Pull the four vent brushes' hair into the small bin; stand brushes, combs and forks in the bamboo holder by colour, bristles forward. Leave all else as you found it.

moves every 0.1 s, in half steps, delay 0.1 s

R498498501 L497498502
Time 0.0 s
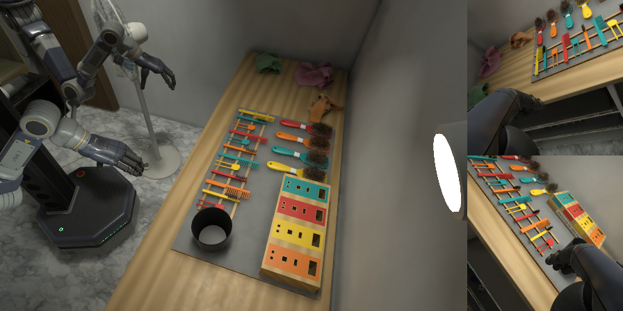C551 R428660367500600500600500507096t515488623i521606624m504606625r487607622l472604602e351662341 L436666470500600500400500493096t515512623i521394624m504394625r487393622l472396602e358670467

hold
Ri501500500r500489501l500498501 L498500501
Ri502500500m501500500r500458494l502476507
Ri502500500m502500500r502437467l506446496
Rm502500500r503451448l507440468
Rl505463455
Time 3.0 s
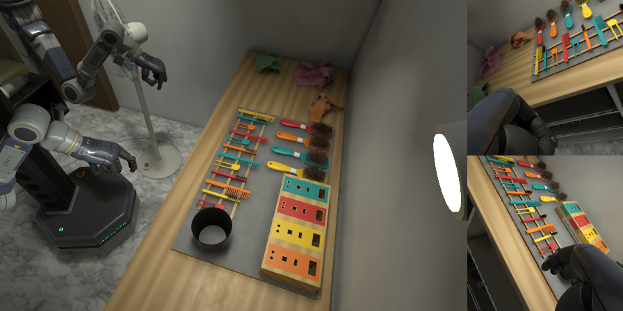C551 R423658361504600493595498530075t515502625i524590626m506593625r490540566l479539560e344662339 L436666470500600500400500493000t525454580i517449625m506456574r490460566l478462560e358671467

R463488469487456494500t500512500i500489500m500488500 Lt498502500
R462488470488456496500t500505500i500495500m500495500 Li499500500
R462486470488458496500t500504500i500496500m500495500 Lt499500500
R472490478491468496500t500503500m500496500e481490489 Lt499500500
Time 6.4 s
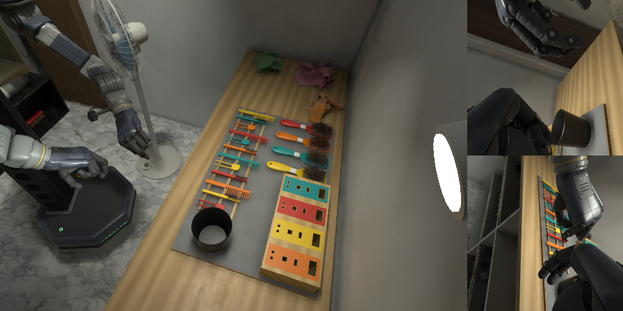C551 R413655352514598485574500568046t515516624i524577625m506578625r490541566l479539560e337660335 L446660375558577474497534594000t521456580i517452624m506456574r490460566l478462560e380652476

L516522495499506491500e514482510
L514518500501504494500e510486505
L509512504500502496500e507492503
Le504496502
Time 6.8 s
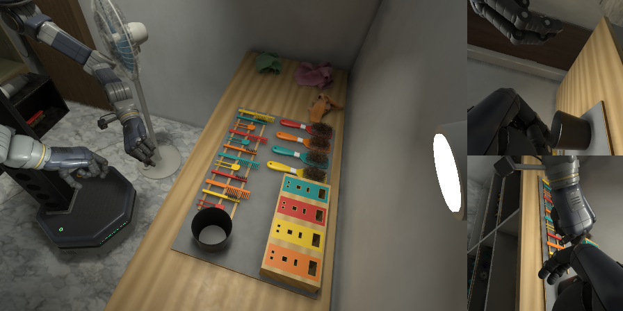C551 R413655352514598485574500568046t515516624i524577625m506578625r490541566l479539560e337660335 L450665374561574472502534594000t521456580i517452624m506456574r490460566l478462560e382650478

L497500502
hold
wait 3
L495498503
hold
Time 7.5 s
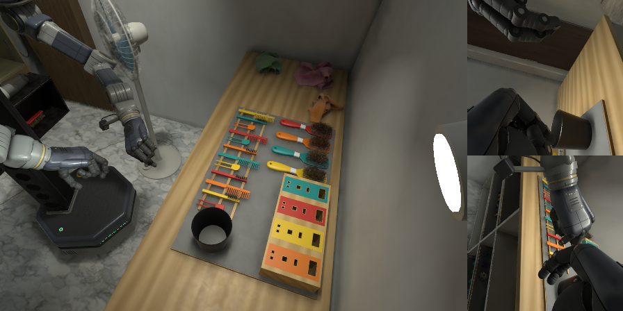C551 R413655352514598485574500568046t515516624i524577625m506578625r490541566l479539560e337660335 L450665374561574472502535594000t521456580i517452624m506456574r490460566l478462560e382650479

hold
hold
B503499501
B509497504
L499498503 B517495507
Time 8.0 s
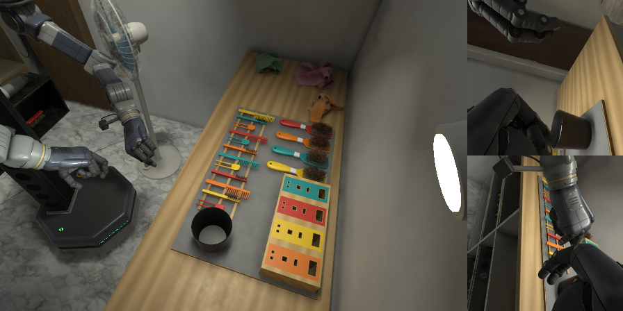C551 R413655352514598485573500568046t515516624i524577625m506578625r490541566l479539560e339660335 L450665374561574472502535594000t521456580i517452624m506456574r490460566l478462560e384650479

B525493510
B532492512
B538490515
B544489517
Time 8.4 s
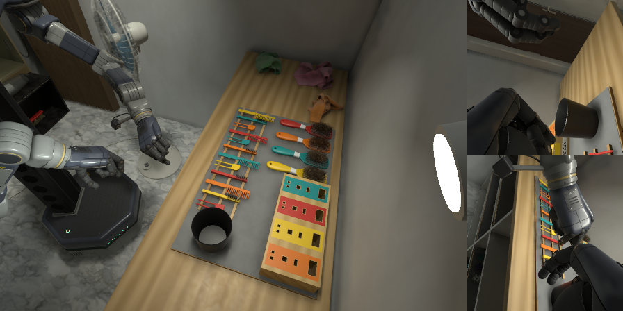C551 R429655353515598486571500570046t515516624i524577625m506578625r490541566l479539560e357660334 L465665377562574474498535594000t521456580i517452624m506456574r490460566l478462560e396650479

R497496502 B548487519
B551487520
B554486521
B556486522
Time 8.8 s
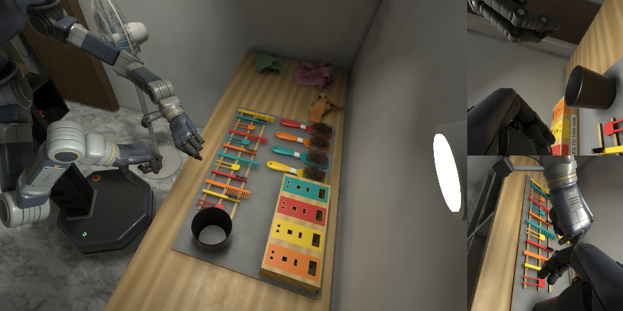C551 R457655357515598487567500574046t515516624i524577625m506578625r490541566l479539560e387660333 L492665383563574478493534594000t521456580i517452624m506456574r490460566l478462560e417650481

B556485523
B556485522
B554486521
B552487520
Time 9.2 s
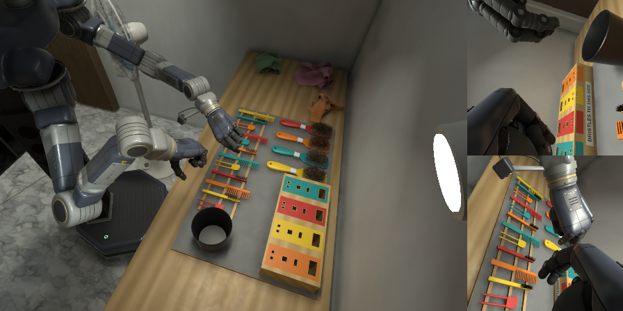C551 R488655363516598488561500579046t515516624i524577625m506578625r490541566l479539560e420660335 L521665392565574482486535593000t521456580i517452624m506456574r490460566l478462560e440650484

B548488519
B543489517
B537490515
L493496500502500499500 B531491513
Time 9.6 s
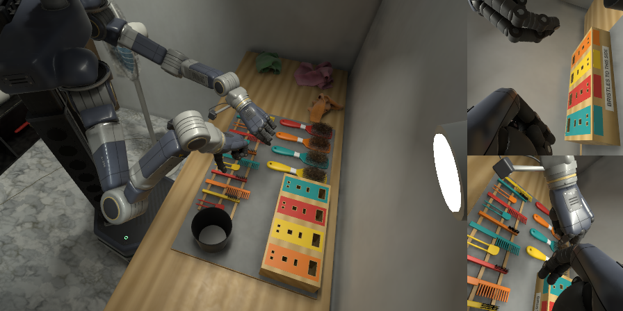C551 R514655371517598488557500582046t515516624i524577625m506578625r490541566l479539560e446660338 L545665401565574486481535592000t521456580i517452624m506456574r490460566l478462560e457650488

B525493510
B518495507
B510497504
hold
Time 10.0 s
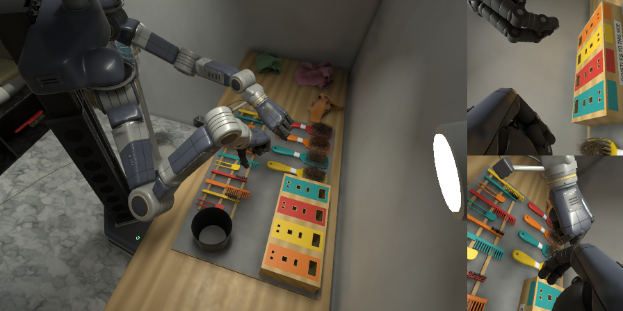C551 R526655374517598489555500584046t515516624i524577625m506578625r490541566l479539560e457660340 L557665405566574488478534592000t521456580i517452624m506456574r490460566l478462560e465650490

L494496502
hold
hold
hold
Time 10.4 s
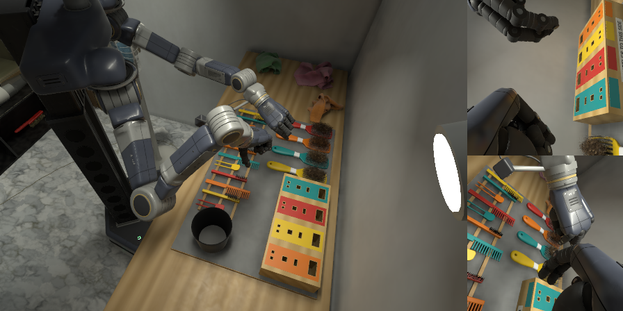C551 R525655374517598489555500584046t515516624i524577625m506578625r490541566l479539560e457660340 L556664405566574488478534592000t521456580i517452624m506456574r490460566l478462560e465650490

hold
hold
hold
hold
